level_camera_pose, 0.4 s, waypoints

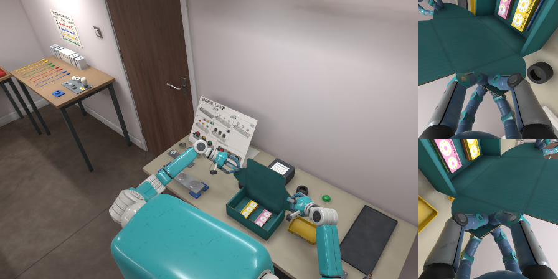R 289 1048 795, -32 53 79, 43 -65 62, 3, tips 0 -8 120, 9 0 121, 0 9 120, -9 0 120. L 66 1044 990, 82 53 -21, -56 66 -50, 3, tips 0 8 121, 9 0 121, 0 -8 122, -8 0 121. Base. Camera 1237, -4 65 76, 100 7 0
R572762449468553579543435562003t500500500i500500500m500500500r500500500 L517761498582553479444566450003t500500500i500500500m500500500r500500500 B500500500

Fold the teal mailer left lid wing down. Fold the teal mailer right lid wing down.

R567762447499554584568438540000t500505497i485501491m501488492r511501494 L517761493584553510468562429000t500491495i484500490m500515490r515500491
